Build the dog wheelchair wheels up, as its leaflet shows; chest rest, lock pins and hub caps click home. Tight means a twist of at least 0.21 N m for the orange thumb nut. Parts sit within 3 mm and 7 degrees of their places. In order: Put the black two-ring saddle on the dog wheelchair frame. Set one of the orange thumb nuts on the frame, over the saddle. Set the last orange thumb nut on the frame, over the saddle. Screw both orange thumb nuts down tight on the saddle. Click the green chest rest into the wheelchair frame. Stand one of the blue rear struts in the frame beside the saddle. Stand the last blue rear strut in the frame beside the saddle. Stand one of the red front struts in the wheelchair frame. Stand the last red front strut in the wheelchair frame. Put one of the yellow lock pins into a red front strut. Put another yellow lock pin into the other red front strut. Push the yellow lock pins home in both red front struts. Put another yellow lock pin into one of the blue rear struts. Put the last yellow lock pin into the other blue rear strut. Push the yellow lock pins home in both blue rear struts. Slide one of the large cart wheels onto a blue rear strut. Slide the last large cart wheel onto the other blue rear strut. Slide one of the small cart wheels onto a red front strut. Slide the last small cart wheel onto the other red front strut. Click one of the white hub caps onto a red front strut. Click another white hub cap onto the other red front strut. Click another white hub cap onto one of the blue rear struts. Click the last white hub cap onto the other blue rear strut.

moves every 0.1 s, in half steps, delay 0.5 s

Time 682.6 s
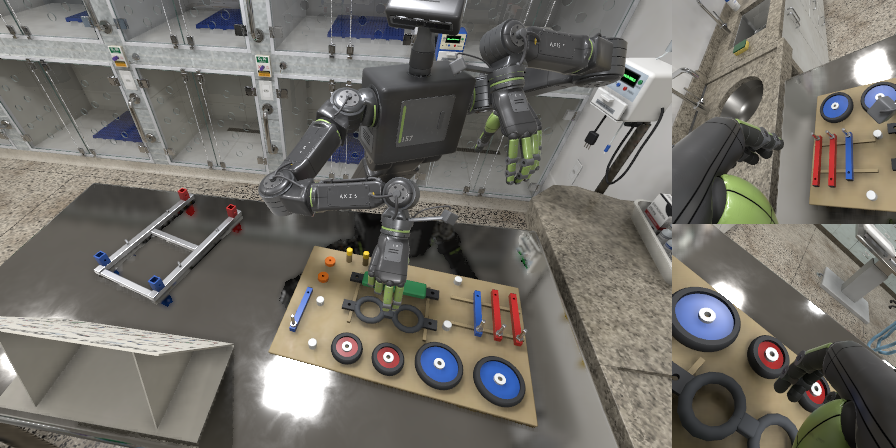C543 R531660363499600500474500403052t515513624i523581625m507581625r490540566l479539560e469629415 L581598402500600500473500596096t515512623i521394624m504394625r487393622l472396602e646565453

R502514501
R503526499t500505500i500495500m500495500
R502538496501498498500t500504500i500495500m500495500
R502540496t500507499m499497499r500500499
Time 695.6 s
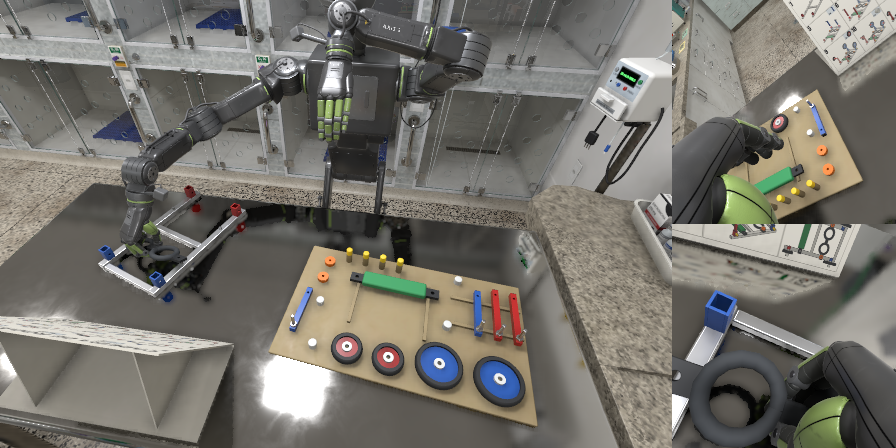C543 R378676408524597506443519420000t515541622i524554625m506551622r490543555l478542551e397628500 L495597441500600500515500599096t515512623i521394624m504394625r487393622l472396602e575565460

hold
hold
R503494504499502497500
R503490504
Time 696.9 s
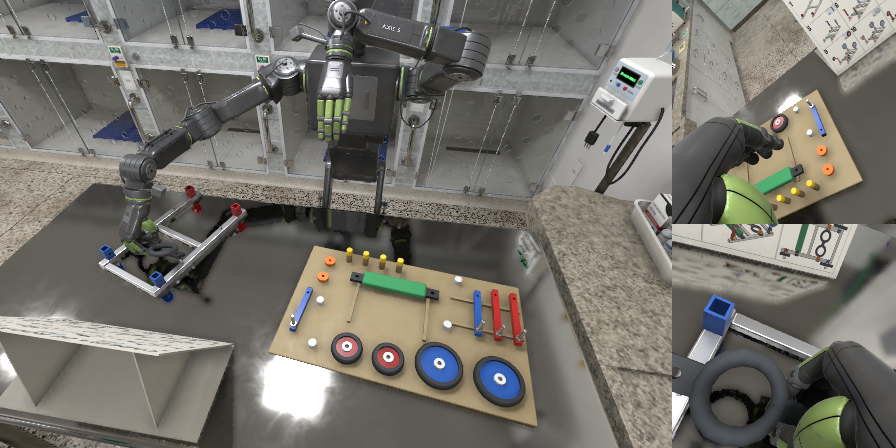C543 R378673409525597506443519420000t515541622i523553624m506551622r490543555l478542551e397627501 L495597441500600500515500599096t515512623i521394624m504394625r487393622l472396602e575565460

R504490502
R503488504
R503490504
R503492504
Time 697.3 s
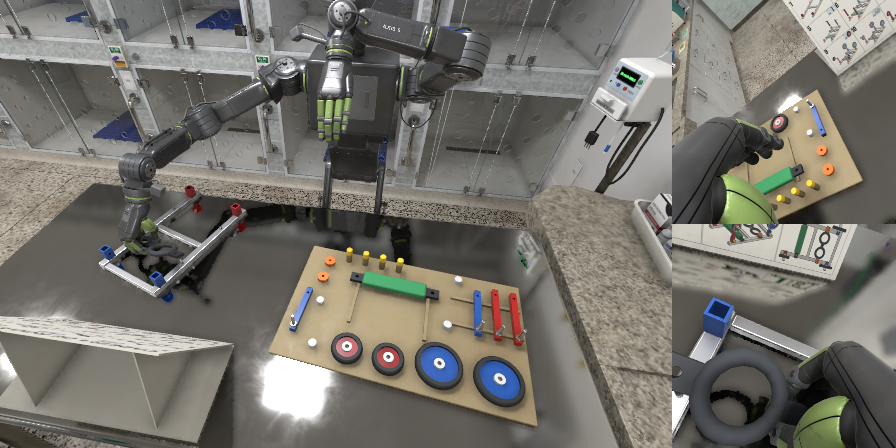C543 R378673409525597506443519420000t515541622i523553624m506551622r490543555l478542551e397627501 L495597441500600500515500599096t515512623i521394624m504394625r487393622l472396602e575565460

hold
hold
hold
R503498504504500502500
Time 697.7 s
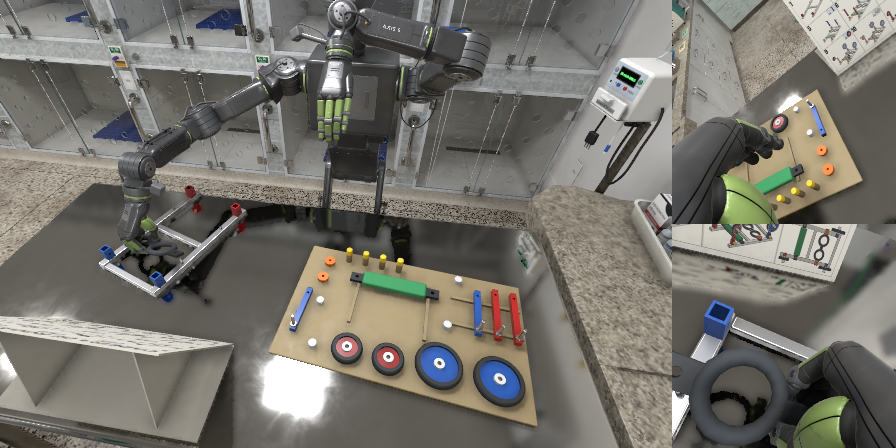C543 R378672409525597505443519420000t515541622i523553624m506551622r490543555l478542551e397626501 L495597441500600500515500599096t515512623i521394624m504394625r487393622l472396602e575565460

R503498504509500500500
R503500504515502497500
R504502506523502494500
R504502506525500495500
R504500506525500495500
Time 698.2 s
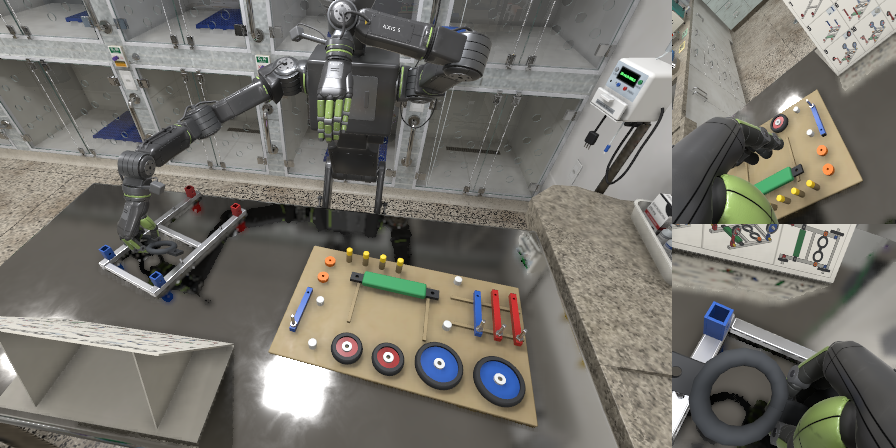C543 R378672409525597507443520420000t515541622i523553624m506551622r490543555l478542551e397626500 L495597441500600500515500599096t515512623i521394624m504394625r487393622l472396602e575565460

R505500507522500496500
R507500508514500498500e572450433
Re548466459
hold
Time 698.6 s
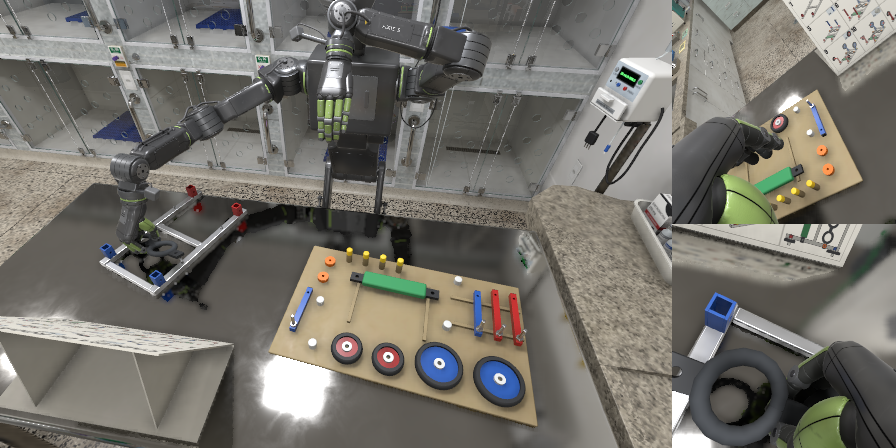C543 R378673410529593521444534424000t515541622i523553624m506551622r490543555l478542551e403622491 L495597441500600500515500599096t515512623i521394624m504394625r487393622l472396602e575565460

hold
R503496508
hold
hold
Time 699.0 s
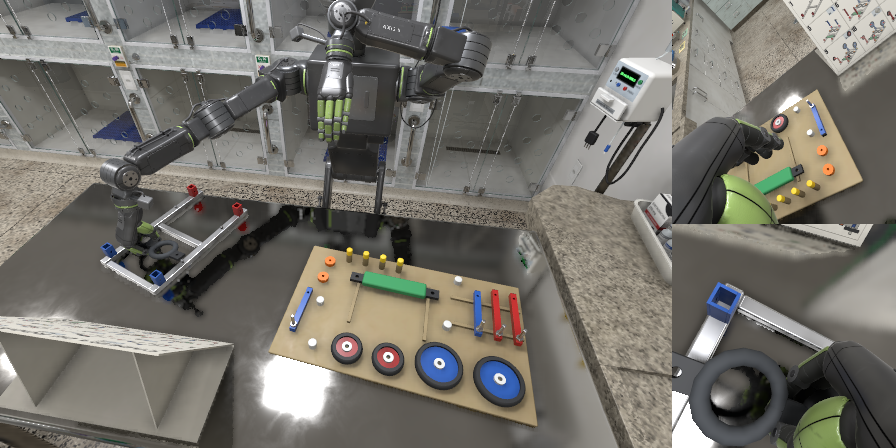C543 R379673411531590532445544429000t515541622i523553624m506551622r490543555l478542551e416612478 L495598441500600500515500599096t515512623i521394624m504394625r487393622l472396602e575565460

hold
R505496507500502500500e493508505
R506496510e490512506
R505498512503502499500
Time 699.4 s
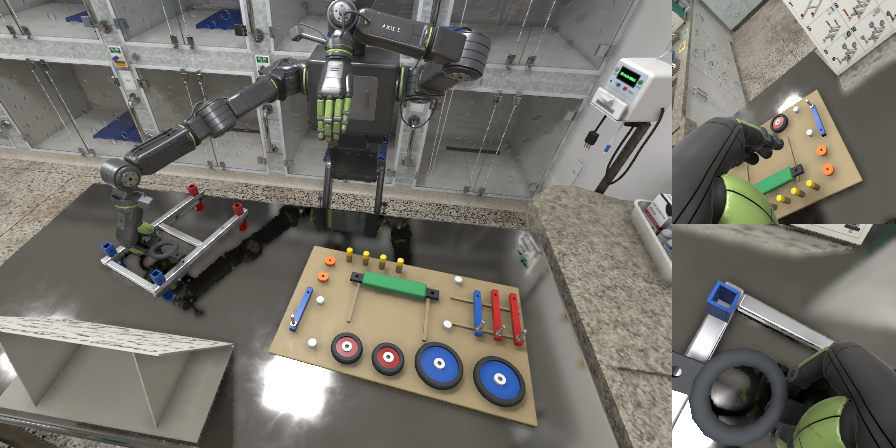C543 R378673411531590532445544429000t515541622i523553624m506551622r490543555l478542551e417612478 L495597441500600500515500599096t515512623i521394624m504394625r487393622l472396602e575565460

R506498510
hold
hold
hold
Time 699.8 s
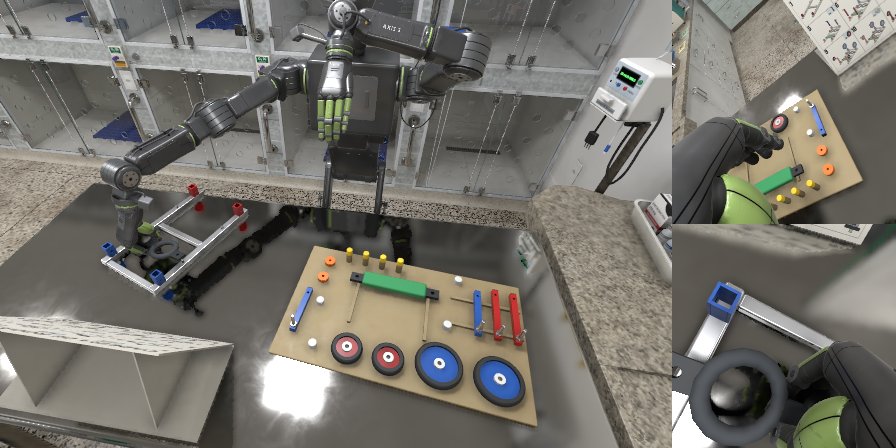C543 R378673411531589532445545430000t515541622i523553624m506551622r490543555l478542551e415613479 L495597441500600500515500599096t515512623i521394624m504394625r487393622l472396602e575564460

hold
R505496507
R506496510501500498500
hold
R506496510503502499500
hold
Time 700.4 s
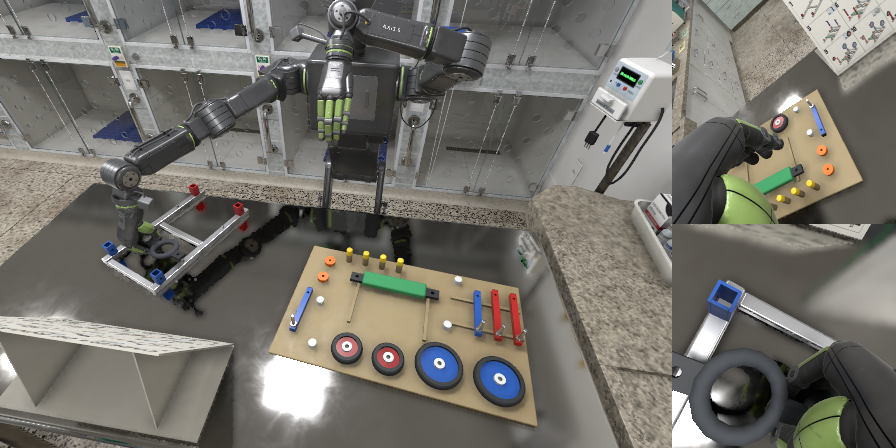C543 R379673412531589533445545430000t515541622i523553624m506551622r490543555l478542551e415613479 L495597441500600500515500599096t515512623i521394624m504394625r487393622l472396602e575564460

hold
hold
hold
hold
